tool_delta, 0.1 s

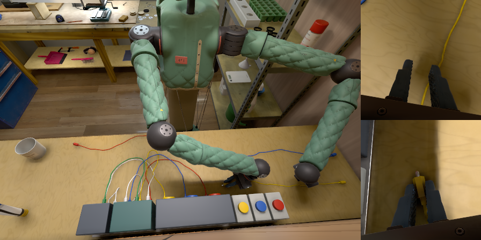R 274 932 225, -56 81 -14, -25 0 97, 15. L 675 875 250, 55 82 17, 29 0 -96, 25. Base. Camera 1909, 1 82 57, 100 -2 0

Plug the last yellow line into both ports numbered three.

R514512500500500499486 L500500500 B500500500
